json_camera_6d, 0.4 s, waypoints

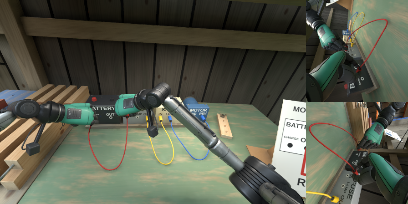R -106 53 556, -10 30 95, -99 1 -10, 4, tips 15 33 124, 16 60 125, 7 45 65, -10 42 58, -22 41 52. L -248 81 547, -9 26 96, -99 3 -10, 3, tips 16 -34 124, 16 -60 125, 7 -45 63, -10 -43 56, -22 -41 51. Base. Head -18 21. Camera 464, 6 -85 -52
{"right": {"position": [-0.106, 0.053, 0.556], "rotation": [0.036, 0.953, -0.300, -0.995, 0.006, -0.103], "gripper": 0.004, "thumb": [0.015, 0.033, 0.124], "index": [0.016, 0.060, 0.125], "middle": [0.007, 0.045, 0.065], "ring": [-0.010, 0.042, 0.058], "little": [-0.022, 0.041, 0.052]}, "left": {"position": [-0.248, 0.081, 0.547], "rotation": [0.060, 0.964, -0.260, -0.994, 0.035, -0.100], "gripper": 0.003, "thumb": [0.016, -0.034, 0.124], "index": [0.016, -0.060, 0.125], "middle": [0.007, -0.045, 0.063], "ring": [-0.010, -0.043, 0.056], "little": [-0.022, -0.041, 0.051]}, "base": [0.000, 0.000, 0.000], "head": [-0.315, 0.366]}

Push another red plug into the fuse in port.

{"right": {"position": [-0.106, 0.053, 0.556], "rotation": [0.038, 0.953, -0.300, -0.995, 0.007, -0.103], "gripper": 0.001, "thumb": [0.016, 0.039, 0.123], "index": [0.017, 0.054, 0.124], "middle": [0.007, 0.045, 0.064], "ring": [-0.011, 0.042, 0.058], "little": [-0.021, 0.040, 0.052]}, "left": {"position": [-0.245, 0.078, 0.551], "rotation": [0.033, 0.966, -0.256, -0.998, 0.017, -0.062], "gripper": 0.000, "thumb": [0.016, -0.040, 0.122], "index": [0.017, -0.054, 0.124], "middle": [0.007, -0.045, 0.063], "ring": [-0.010, -0.043, 0.057], "little": [-0.021, -0.041, 0.052]}, "base": [0.000, 0.000, 0.000], "head": [-0.315, 0.366]}
